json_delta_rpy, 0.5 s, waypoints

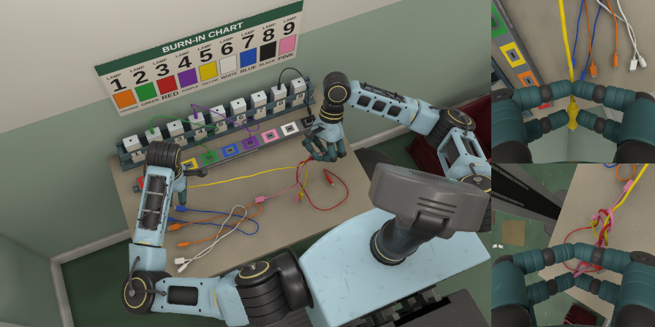R 376 -76 993, -44 27 -86, 87 38 -33, 0, tips 19 -4 109, 19 6 110, -19 7 110, -19 -5 109. L 451 323 973, 0 0 -100, -94 33 0, 0, tips 19 5 108, 19 -7 109, -19 -11 108, -19 11 108. Base. Camera -32 303 2125, 39 -14 -91, -37 -93 -1

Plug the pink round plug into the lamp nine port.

{"right": {"position": {"x": 0.0, "y": -0.2, "z": 0.1}, "thumb": {"thumb_x": 0.0, "thumb_y": 6.7, "thumb_z": -5.4}, "index": {"index_x": 0.0, "index_y": -11.3, "index_z": -9.2}, "middle": {"middle_x": 0.0, "middle_y": -11.0, "middle_z": -8.5}, "ring": {"ring_x": 0.0, "ring_y": 9.3, "ring_z": -7.6}}, "left": {"position": {"x": -0.1, "y": 0.1, "z": -0.2}, "thumb": {"thumb_x": 0.0, "thumb_y": -3.5, "thumb_z": -2.6}, "index": {"index_x": 0.0, "index_y": 7.6, "index_z": -5.5}, "middle": {"middle_x": 0.0, "middle_y": 6.5, "middle_z": -3.7}, "ring": {"ring_x": 0.0, "ring_y": -6.2, "ring_z": -3.9}}}
